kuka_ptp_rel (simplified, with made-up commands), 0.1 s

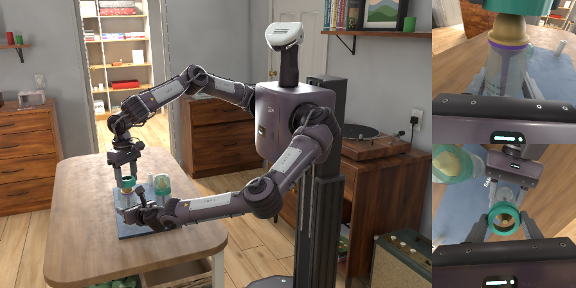R joints 115 -5 -141 48 -65 53 -164, 631 -84 182, 0 0 -100, 79 61 0, 57. L joints 58 22 -82 63 -10 26 -124, 637 -97 73, 32 -92 -21, -95 -33 0, 57. Torso joints 680. Base. Camera 739 1116 698, -33 -89 -32, -94 35 -3

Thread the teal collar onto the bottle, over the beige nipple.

R: PTP_REL {A1 -0.54, A2 0.12, A3 0.24, A4 0.22, A5 0.38, A6 -0.73, A7 0.41}
R: GRIP(52.0)
L: PTP_REL {A1 -0.02, A2 0.08, A3 0.02, A4 0.07, A5 0.01, A6 0.03, A7 0.00}
L: GRIP(47.1)
